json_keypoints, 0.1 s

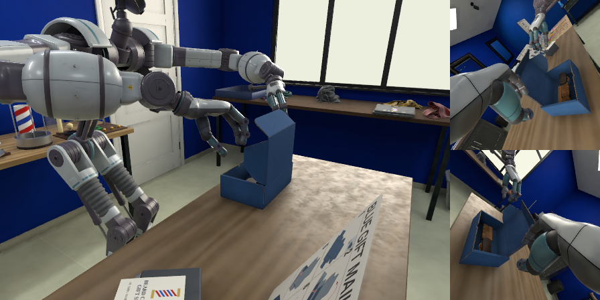R 650 -291 213, 46 12 -88, 58 72 39, 40, tips 21 28 153, 30 88 155, 6 89 154. L 748 59 213, 34 -32 -88, -14 91 -38, 40, tips 22 -28 154, 30 -88 155, 6 -88 155. Base. Camera 853 -1024 461, -27 90 -33, 96 29 1
{"right": {"points": [594.8, -305.1, 319.3, 632.3, -312.7, 201.6, 666.9, -269.5, 225.3], "thumb": [21.4, 27.9, 153.1], "index": [29.6, 88.4, 154.7], "middle": [6.0, 88.5, 154.4]}, "left": {"points": [707.6, 97.4, 319.7, 743.8, 86.0, 202.0, 751.9, 31.3, 225.0], "thumb": [21.6, -28.0, 153.7], "index": [30.0, -88.4, 154.5], "middle": [5.9, -88.2, 154.6]}, "base": [0.0, 0.0, 0.000]}

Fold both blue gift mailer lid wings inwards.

{"right": {"points": [618.3, -330.8, 320.6, 641.7, -318.8, 199.6, 685.7, -286.0, 226.8], "thumb": [21.5, 27.0, 153.1], "index": [29.5, 89.2, 154.8], "middle": [6.0, 89.2, 154.0]}, "left": {"points": [741.0, 107.9, 321.1, 755.0, 86.6, 199.9, 776.3, 36.1, 226.5], "thumb": [21.7, -27.2, 153.8], "index": [30.0, -88.8, 154.6], "middle": [5.9, -88.6, 154.7]}, "base": [0.1, 0.0, 0.000]}
